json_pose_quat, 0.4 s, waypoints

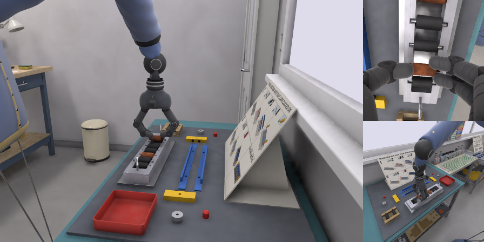R 655 38 73, 0 0 -100, -98 19 0, 26, tips 0 -26 158, 15 17 158, -15 27 161. Base. Camera 665 -941 442, 8 95 -30, 100 -8 1
{"arm": {"position": [0.655, 0.038, 0.073], "rotation": [0.000, -0.634, 0.773, 0.000], "gripper": 0.026, "thumb": [0.000, -0.026, 0.158], "index": [0.015, 0.017, 0.158], "middle": [-0.015, 0.027, 0.161]}, "base": [0.000, 0.000, 0.000]}

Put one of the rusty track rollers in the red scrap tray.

{"arm": {"position": [0.639, -0.031, 0.113], "rotation": [-0.002, -0.579, 0.815, 0.000], "gripper": 0.011, "thumb": [0.000, -0.020, 0.156], "index": [0.015, 0.014, 0.158], "middle": [-0.015, 0.015, 0.156]}, "base": [0.000, 0.000, 0.001]}
